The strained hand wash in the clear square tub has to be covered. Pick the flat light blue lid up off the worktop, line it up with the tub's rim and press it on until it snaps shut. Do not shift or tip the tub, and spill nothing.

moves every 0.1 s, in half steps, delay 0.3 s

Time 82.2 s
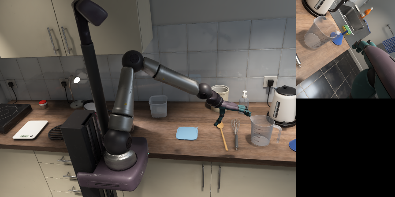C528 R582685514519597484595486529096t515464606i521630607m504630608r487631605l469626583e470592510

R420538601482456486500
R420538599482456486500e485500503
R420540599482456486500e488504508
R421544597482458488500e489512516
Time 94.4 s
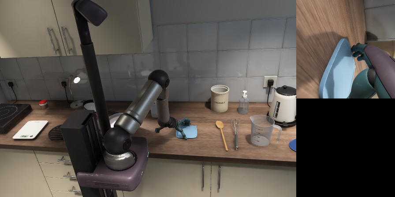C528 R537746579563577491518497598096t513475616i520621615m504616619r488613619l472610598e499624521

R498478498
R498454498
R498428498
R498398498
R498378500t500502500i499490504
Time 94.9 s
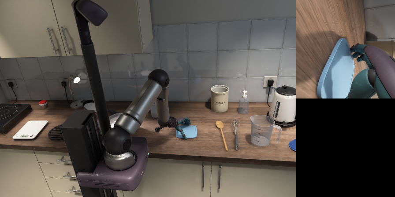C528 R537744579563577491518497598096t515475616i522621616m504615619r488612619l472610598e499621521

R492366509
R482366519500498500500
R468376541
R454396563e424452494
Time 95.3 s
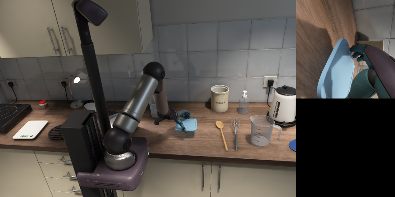C528 R537726579563577491518497598096t516476616i521621615m504615619r488612619l472610598e492607515

R439424586
R430450603
R424474612500498500500
R421488616t498501500i500489505
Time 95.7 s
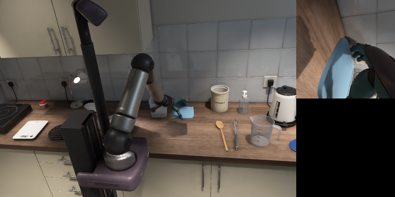C528 R531709588563577491517497599096t516476616i521621615m504615619r488612619l472610598e480598512

R421496616
R421498616
R422498614
R421500616500498500500
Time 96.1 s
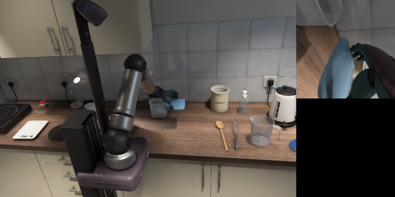C528 R519705607563577492516497599096t515476615i522621615m504615619r488612619l472610598e473602520

R421502616
R424506612
R433512599
R444516581
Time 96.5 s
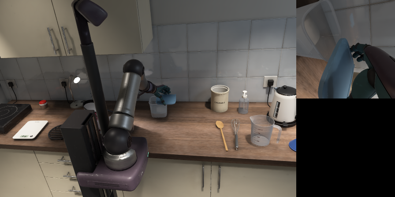C528 R506705626563577492516497599096t515476615i522621615m504615619r488612619l472610598e470613529

R461522556
R475522534
R487518516
hold
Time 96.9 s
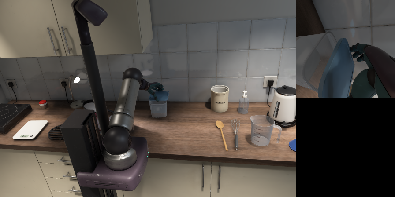C528 R496708641563577492516498599096t515476615i522621615m504615619r488612619l472610598e466626537

hold
R500498498
hold
hold
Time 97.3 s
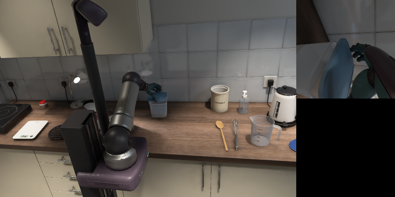C528 R495711643563577492515497599096t515476615i522621615m504615619r488612619l472610598e465630539

hold
hold
Rt501501501i498489505
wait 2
R503510494504498499500
R506520491509498498500
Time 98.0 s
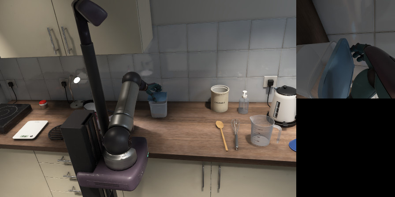C528 R495710643563577492515497599096t516475616i521621616m504615619r488612619l472610598e465630539

R504526489509498498500t498502500i500489505
R503522493507498497500
R501518494
R501514496
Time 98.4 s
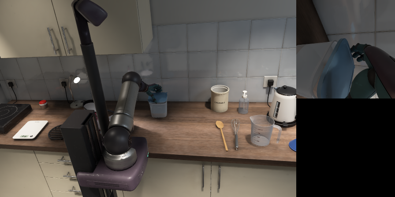C528 R495713642564577495514494599096t516475616i521621616m504615619r488612619l472610598e465630539

R501512496
R500508498
R500506498
R500504498
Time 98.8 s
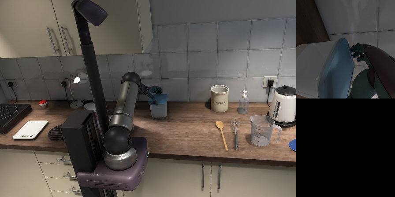C528 R496716642565576497514492599096t515476615i521621616m504615619r488612619l472610598e464630539

hold
R500502500
hold
R502500502t501501501i500492504
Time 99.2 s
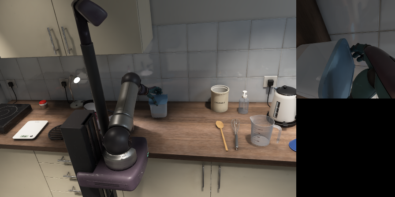C528 R495716642565576497514493599096t514476615i521621616m504615619r488612619l472610598e464631540

Rt501500500i500498501
Rt500499499i500502499m500501499r500501499l500501499
Rt498496498i500504497m500504498r500504498l500503498
Rt499495497i500505496m500506496r500506496l500505496
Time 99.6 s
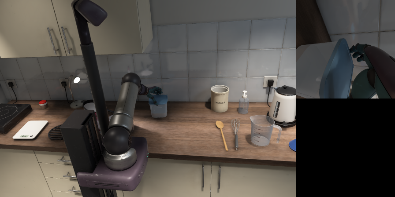C528 R495716643565576497514493599096t513476616i521620616m504615619r488612619l472610598e464632540

Rt502491492i500507493m500510493r500513490l499510492
Rt503496496i500504496l499508492
Rt502498497i500501498r500509493l499507493
Rt501500501l499504496
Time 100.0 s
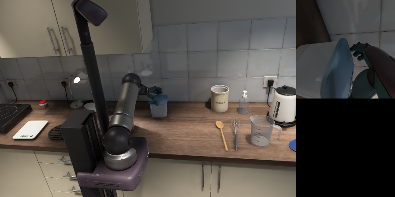C528 R496717643565576497514493599096t512469612i521626611m504622615r488619614l472615594e465632540

R499488496
R501476496502500502500
R501456496510500514500i500499501e513464484
R503440494517500528500e527446475
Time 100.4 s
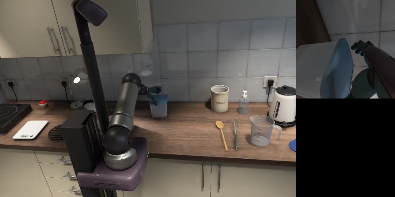C528 R496717643565576497514492599096t515467610i521627609m504627611r488628607l470623586e465632540

R505424495523500539500e542432461
R507420493524498543500e551434455
R507424495526498546500
R505434495524498543500
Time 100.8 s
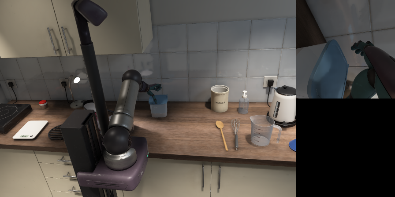C528 R496709643556583502515487598096t515467610i521626610m504627611r488628607l470623586e468624536

R503454494518500532500
R501474496
hold
hold
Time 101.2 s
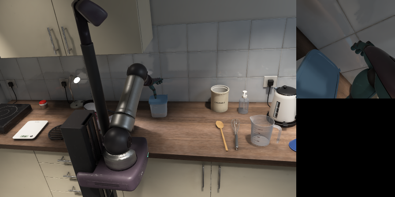C528 R496698643535593514518478596096t515467610i521626610m504627611r488628607l470623586e476615529

hold
hold
Rt505503502i500501499m500501500
Rt534524509i502506496m500505500r500501500
Rt559556502i504509494m500513498r498506498l498500500
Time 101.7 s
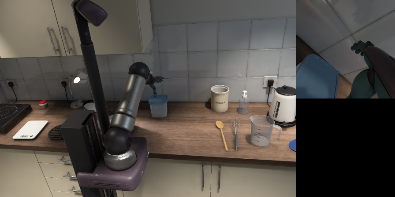C528 R496697643532593516519477595096t515467610i521626610m504627611r488628607l470623586e477614528

Rt560586483i505512491m500518496r497509496l495500500
Rt527599463i504512490m501520492r496513492l492499500
Rt488585459i502508493r497509495l493500500
Rt473551476l495500499
Rt482520491i499497503m500499501l498500500
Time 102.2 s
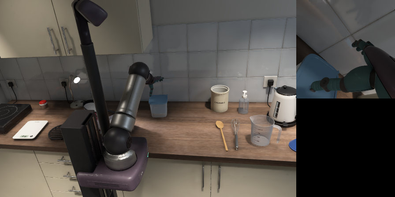C528 R496697643532593516519477595092t582534607i525638602m504644608r485636604l467622587e477614528

Rt492497506i493476520m499476517r500492507l499498501
Rt491480513i490445530m499427519r502450520l501482512
Rt480465513i493418523m501400485r505409499l509441513
Rt469457502i498427507m502421455r506413464l515423483
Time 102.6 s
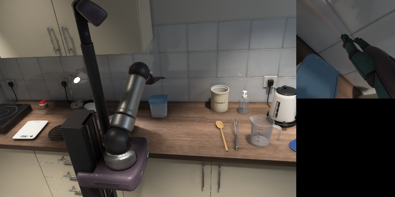C528 R496697643532593516519477595031t562600575i526641600m505651605r483643600l461621587e477614528

Rt471464494i500458497m503464454r505450451l513442462
Rt480477493i501485497m501493478l510477464
Rt491492495i500497499m500499493
Rt495497497r500500494l501500494
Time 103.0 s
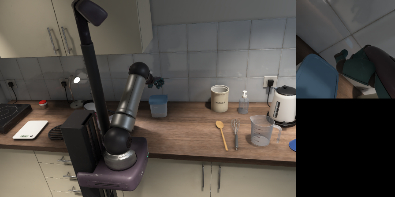C528 R496697643532593516519477595000t537562587i517556627m505546588r489545589l471547589e477614528

R500504498503500505500t498498498l500500495
R501516496506500511500i500499500
R503530496512498521500t498499498i500499500
R505544497521498530500
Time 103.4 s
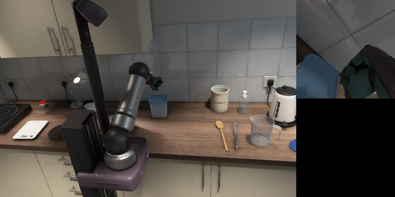C528 R496697643532593516519477595000t523546582i517549625m506544575r490540568l477539562e477614528

R507550497524498535500
R505550495520500534500e515522509
R501544494516498532500e549532499
R501538492513500527500e571538491
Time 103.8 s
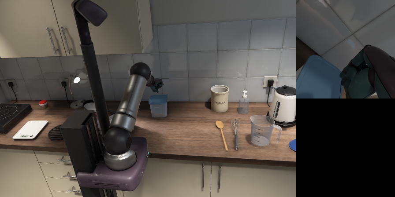C528 R496702643521595524522472594000t521544580i517548624m506544575r490540567l478539560e478615528

R503528494510500520500e574540487
R501518496508500514500e555534490
R498516498e536528494
R498520498e524528500
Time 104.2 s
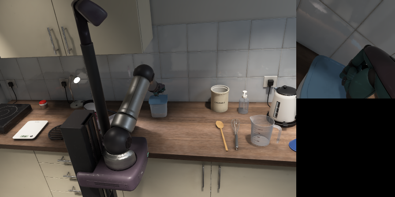C528 R496710643505595532526468591000t521544580i517548624m506544575r490540567l478539560e487620527

R498524498e518528503
R500524498e515528505
R498524498e511526504
R499528496e509526508
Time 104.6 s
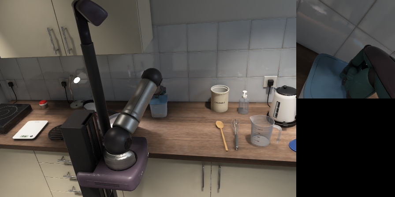C528 R496712643500594534527467590000t521544580i517548624m506544575r490540567l478539560e492623526

R499532496i500501500e509526508
R499534496e507524507
R499538496e507526507
Re505524507
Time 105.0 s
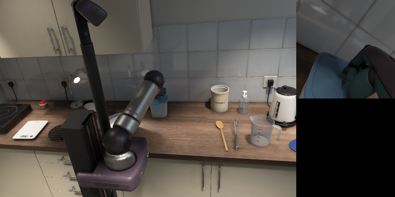C528 R496714643500594535528466590000t521544580i517547624m506544575r490540567l478539560e494626526

Ri500499500
hold
hold
R499542496i500501500
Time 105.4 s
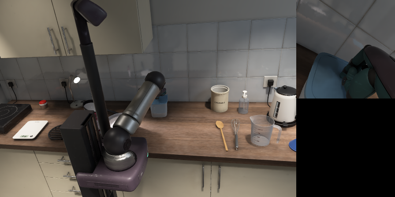C528 R496714644501593536528465590000t521544580i517548624m506544575r490540567l478539560e495627526

R499548496
R499552496
R499558496i500499500
hold
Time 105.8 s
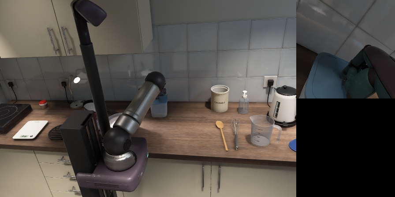C528 R496714644501593536528465589000t521544580i517547624m506544575r490540567l478539560e496628526

hold
R499558496i500501500
R499550496
R499508496
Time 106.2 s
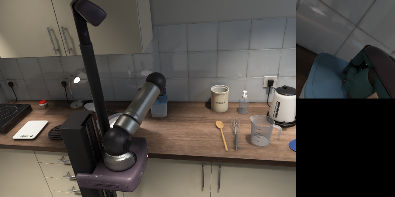C528 R496714644501593537528464589000t521544580i517547624m506544575r490540567l478539560e496628526

R497462495
R497414493i499501500
R495374483
R491356464i500501500
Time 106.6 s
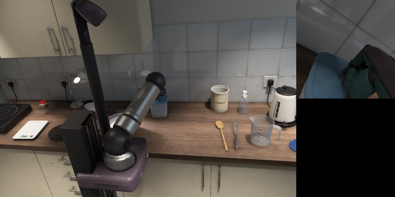C528 R496714643500594535527466590000t521544580i518547624m506544575r490540567l478539560e493626526

R487376449
R489400441
R489430441i500501500
R490452447
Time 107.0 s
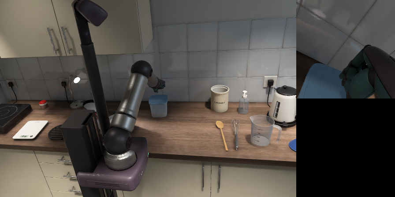C528 R495694640500594534527467590000t521544580i518545624m506544575r490540567l478539560e476607523

R491474462
Ri500501500
Ri499503501
hold
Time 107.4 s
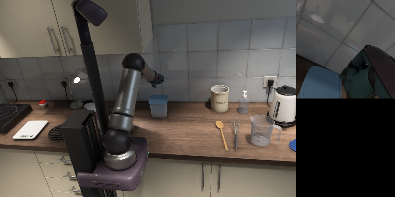C528 R493684632500594534528467590000t521544580i518545623m506544575r490540567l478539560e473597515

Ri500502501
Ri500502501
hold
hold
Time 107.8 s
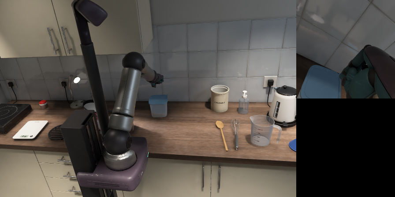C528 R493684631500594534527467590000t521544580i518547624m506544575r490540567l478539560e473597514

hold
R499502496
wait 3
R498500498
hold
Rt500500502i499504501
